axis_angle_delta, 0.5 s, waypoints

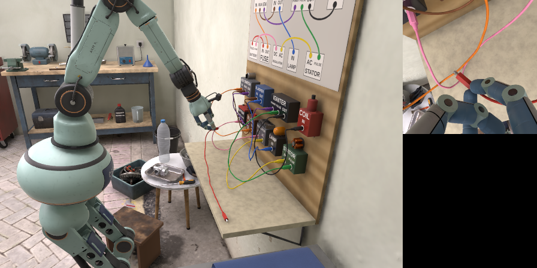R 486 92 127, 51 9 -86, -62 -65 -44, 15, tips 0 28 101, 7 5 144, -7 5 145. Base. Camera 329 -1035 547, 9 92 -37, 100 -9 1

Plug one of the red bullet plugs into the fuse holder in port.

position: 6.2 -0.6 0.7; rotation: 0.02 0.05 -1.00 23.6; gripper: 0.0; thumb: 0.0 0.0 0.0; index: -1.2 -0.2 -0.6; middle: 1.2 -0.2 -0.6
base: 0.0 0.0 0.0
